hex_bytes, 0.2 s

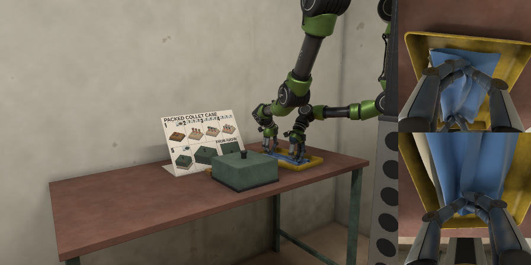R 463 441 1389, -1 100 0, 82 1 57, 0, tips 0 -5 143, 12 7 145, -12 7 145. L 374 440 1551, 0 100 0, 84 0 54, 0, tips 0 7 143, 12 -7 145, -12 -8 145. Base. Camera 474, -1 20 98, 100 4 0

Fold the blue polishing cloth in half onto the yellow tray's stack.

8007FF793800800800FFF8008008008008008008008008007FD7E0797800800800FF78008008008008117FB800800800800800800
